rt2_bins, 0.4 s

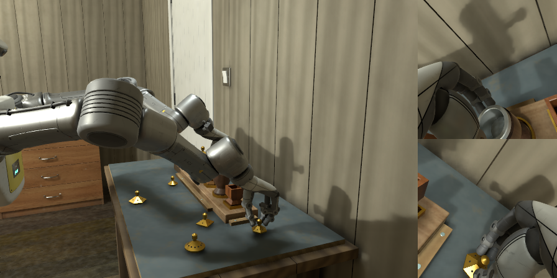R 764 -328 872, 0 0 -100, 100 0 0, 18, tips 15 30 134, 25 64 136, 7 65 135, -11 43 71. L 749 -93 961, 0 1 -100, -97 -26 0, 47, tips 13 -16 134, 26 -79 136, 7 -78 136, -11 -46 60. Base. Camera 335 -1102 1295, 33 92 -21, 94 -34 -1

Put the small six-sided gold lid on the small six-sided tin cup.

0 128 128 127 128 128 128 249 129 134 128 128 124 128 128 123 128 128 128 128 128 128 128 128 128 128 177 128 128 128 128 128 128 128 128 128 128 128 128 128 128 128
